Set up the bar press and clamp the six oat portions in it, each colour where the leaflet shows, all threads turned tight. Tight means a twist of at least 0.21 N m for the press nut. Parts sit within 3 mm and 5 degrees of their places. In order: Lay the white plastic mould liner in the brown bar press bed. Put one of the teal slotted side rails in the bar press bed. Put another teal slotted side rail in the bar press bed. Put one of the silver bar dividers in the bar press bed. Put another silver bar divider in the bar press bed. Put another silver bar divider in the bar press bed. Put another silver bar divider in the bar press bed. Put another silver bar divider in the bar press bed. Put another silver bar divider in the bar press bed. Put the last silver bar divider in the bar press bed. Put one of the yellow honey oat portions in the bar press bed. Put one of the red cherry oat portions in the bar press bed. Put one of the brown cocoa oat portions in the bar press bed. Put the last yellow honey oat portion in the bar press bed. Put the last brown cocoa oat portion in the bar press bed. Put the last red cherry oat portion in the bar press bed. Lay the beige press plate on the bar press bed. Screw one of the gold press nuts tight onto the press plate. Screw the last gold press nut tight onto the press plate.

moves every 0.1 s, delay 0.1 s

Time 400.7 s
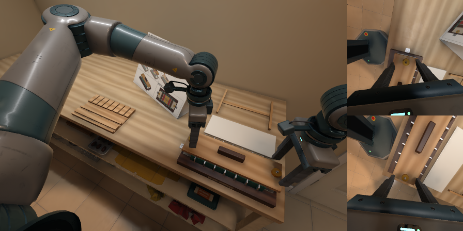C546 R585613301499600500518500598088e658557259 L519613332500600500508500600093e438530352

R499448499500500499511 L485450472500500500507
R499460499e498474504 L488462478500500500500
R499472499e499479502 L491473484
R499484499e499486501 L494484491
R499492499e499493501
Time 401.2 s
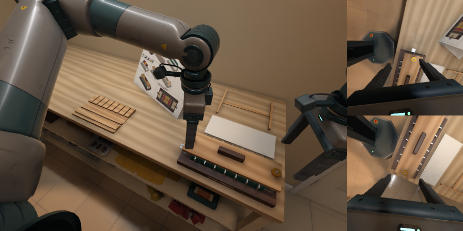C546 R585598302500600500518500598099e657547260 L515598324500600500508500600100e435520349

R499496499e500496500
Re500498500
hold
hold
hold
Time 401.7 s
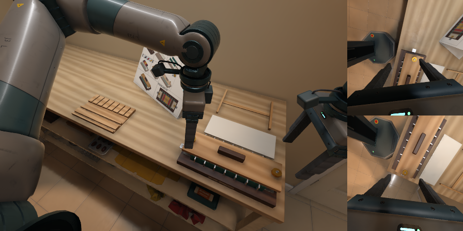C546 R585598301500600500518500598099e657545260 L515597324500600500508500600100e435519349

hold
hold
hold
hold
hold
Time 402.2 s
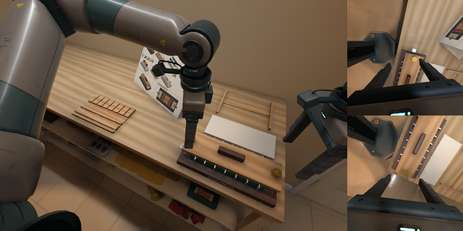C546 R585598301500600500518500598099e657545260 L515597324500600500508500600100e435519349

hold
hold
hold
hold
hold
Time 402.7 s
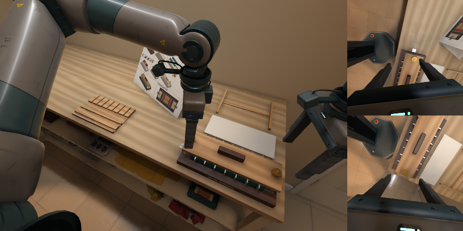C546 R585598301500600500518500598099e657545260 L515597324500600500508500600100e435519349

done
